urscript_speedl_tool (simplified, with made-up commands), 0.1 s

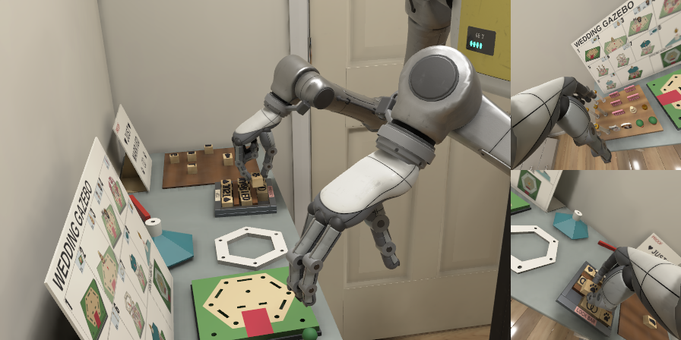R -25 514 1180, 4 100 1, -99 4 -14, 10, tips 16 32 134, 17 68 135, 7 49 68, -11 46 60. L 85 378 574, 0 100 0, 91 0 41, 104, tips 9 10 133, 25 -112 135, 6 -113 135, -11 -113 131. Base. Camera 596, -2 39 92, 100 5 0

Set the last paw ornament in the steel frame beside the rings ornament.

right: speedl(in_tool([0.027, -0.024, 0.026, -0.08, 0.07, 0.31]), a=5)
right: rq_move(255)
right: set_thumb([0.000, 0.000, 0.000])
right: set_index([0.000, 0.000, 0.000])
right: set_middle([0.000, 0.000, 0.000])
right: set_ring([0.000, 0.000, 0.000])
left: speedl(in_tool([0.000, 0.000, 0.000, 0.00, 0.00, 0.00]), a=5)
left: rq_move(0)
left: set_thumb([0.000, 0.000, 0.000])
left: set_index([0.000, 0.000, 0.000])
left: set_middle([0.000, 0.000, 0.000])
left: set_ring([0.000, 0.000, 0.000])
set_base([0.000, 0.000, 0.00])
